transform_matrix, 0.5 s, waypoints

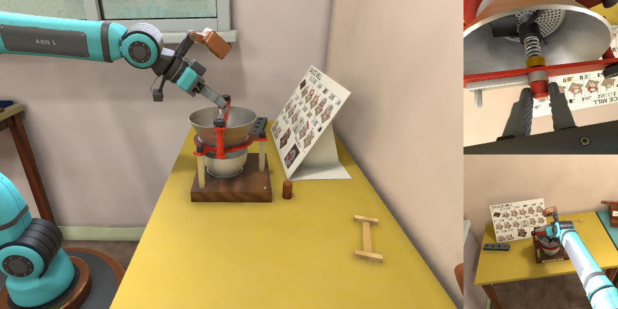R 439 -435 235, 56 -53 -64, 69 73 0, 22. Base. Camera -187 -900 455, 74 51 -43, 56 -83 -2
matrix: -0.465 0.686 0.560 0.439 0.437 0.728 -0.529 -0.435 -0.770 -0.001 -0.638 0.235; gripper: 0.022
base: 0.000 0.000 0.000

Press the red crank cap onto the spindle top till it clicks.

matrix: -0.471 0.686 0.555 0.439 0.443 0.728 -0.524 -0.436 -0.763 0.000 -0.646 0.227; gripper: 0.000
